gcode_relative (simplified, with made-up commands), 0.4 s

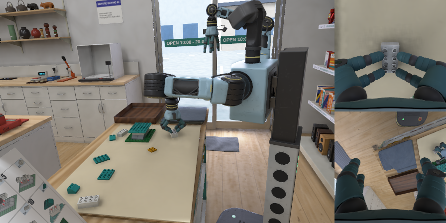R 360 -311 426, 0 0 -100, 0 100 0, 112, tips 19 -66 131, 19 66 131, -19 66 131, -19 -66 131. L 421 81 27, -1 0 -100, -72 -69 1, 19, tips 19 18 109, 19 -18 109, -19 -18 109, -19 18 109. Base. Camera -171 1039 518, 52 -80 -31, -85 -53 -6

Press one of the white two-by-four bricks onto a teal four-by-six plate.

T2 G91 G1 X-0.2 Y-0.4 Z-0.8 A0.0 B0.0 C0.0 S13.1
T2 M100 (thumb) 0.0 -5.2 -0.1
T2 M100 (index) 0.0 4.8 0.6
T2 M100 (middle) 0.0 5.0 0.3
T2 M100 (ring) 0.0 -4.8 0.6
